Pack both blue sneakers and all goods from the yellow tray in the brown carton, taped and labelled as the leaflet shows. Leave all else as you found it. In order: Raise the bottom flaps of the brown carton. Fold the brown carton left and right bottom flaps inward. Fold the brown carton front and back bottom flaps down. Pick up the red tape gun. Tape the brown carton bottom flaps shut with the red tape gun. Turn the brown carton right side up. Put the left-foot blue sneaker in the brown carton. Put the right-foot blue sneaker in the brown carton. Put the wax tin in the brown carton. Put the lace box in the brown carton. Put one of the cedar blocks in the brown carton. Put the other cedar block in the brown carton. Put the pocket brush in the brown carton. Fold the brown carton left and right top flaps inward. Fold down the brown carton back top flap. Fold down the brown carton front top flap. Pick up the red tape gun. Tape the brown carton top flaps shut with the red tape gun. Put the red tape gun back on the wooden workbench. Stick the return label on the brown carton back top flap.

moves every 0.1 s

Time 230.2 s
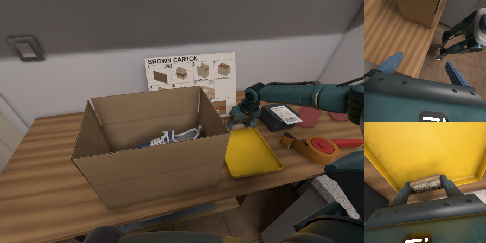C542 R563636390496598520402500481076e598550319 L376562276553582523540500408109e371540196 E477542

R500500500500500500490
R500500500500500500490
hold
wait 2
R500481496500498500500
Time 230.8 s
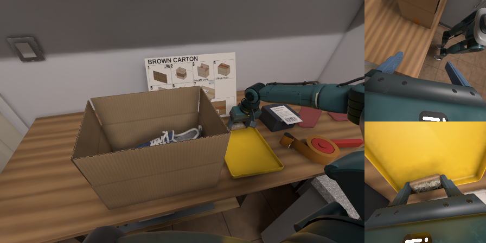C542 R563635389496598520402500481076e598550319 L376562276553582523540500408109e371540196 E477542

R499463490500496500500e516483489
R496454485500488500500e519481485
R491456480500480500500e518485485
R488461479500475500500
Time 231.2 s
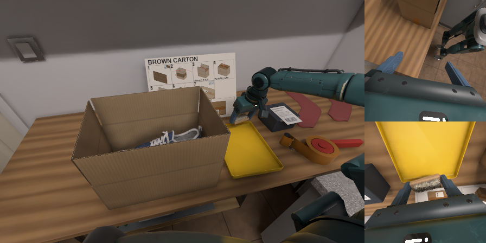C542 R560617383492598519408500461076e606543313 L376562276553582523540500408109e371540196 E477542

R486466479500473500500
R486468480500473500500
R486468480500473500500
R487469479500473500500
